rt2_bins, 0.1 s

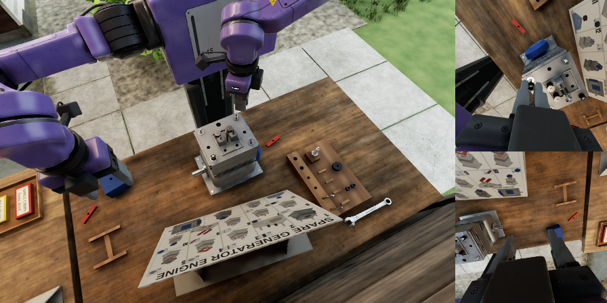R 390 -383 1125, 0 0 -100, -1 -100 0, 60. L 289 -37 1073, 0 1 -100, 73 -68 0, 12. Base. Camera 627 -217 1539, -43 16 -89, 43 90 -4

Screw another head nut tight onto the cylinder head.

0 128 128 128 128 128 128 91 128 128 127 128 128 131 233 128 128 128
